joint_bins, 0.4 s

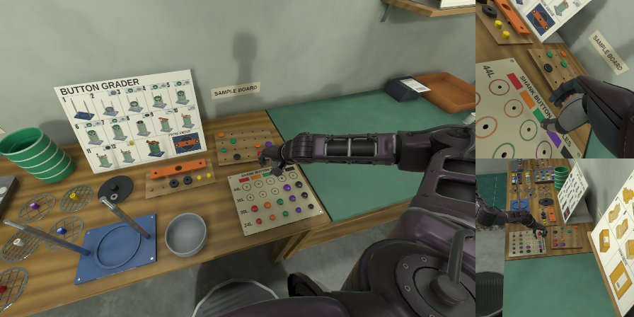R joints 75 73 -104 116 41 -39 54, 452 -260 49, 0 0 -100, 97 24 0, 31, tips 13 18 105, 20 61 106, 6 61 106, -8 34 56, -18 33 50. Torso joints 666. Base. Head -20 51. Camera 122 -29 582, 59 -21 -78, -34 -94 0

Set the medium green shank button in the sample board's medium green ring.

128 70 143 82 137 105 145 98 128 128 128 128 128 128 128 128 128 128 128 128 128 128 128 128 128 128 128 128 128
